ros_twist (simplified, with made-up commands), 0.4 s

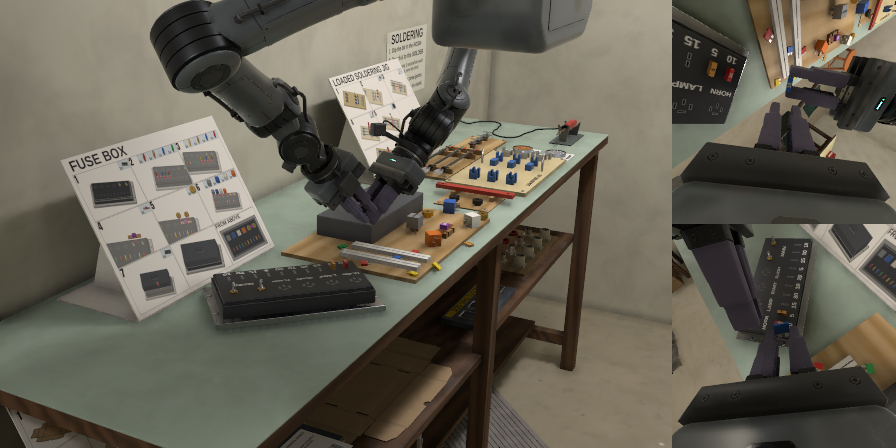R 253 -12 135, 31 64 -71, 90 -44 0, 18. L 237 35 158, -29 -62 -73, -31 -66 69, 14. Base. Camera -436 1377 649, 45 -83 -33, -88 -48 1

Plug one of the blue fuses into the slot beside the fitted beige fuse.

right_twist: {linear: {x: 0.000, y: 0.000, z: 0.000}, angular: {x: 0.00, y: 0.00, z: 0.00}}
right_gripper: {position: 0.014}
left_twist: {linear: {x: 0.061, y: -0.051, z: -0.022}, angular: {x: 0.00, y: 0.00, z: 0.00}}
left_gripper: {position: 0.014}
cmd_vel: {linear: {x: 0.000, y: 0.000}, angular: {z: 0.000}}
